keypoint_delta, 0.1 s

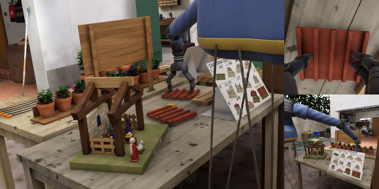R 192 511 1907, 1 100 -1, 92 -1 -39, 111, tips 0 -68 176, 15 66 178, -15 66 178. Base. Camera 554, -2 26 96, 100 9 0

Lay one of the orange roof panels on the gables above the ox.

R500506499495500503503500500t500500500i500500500m500500500 B500500500
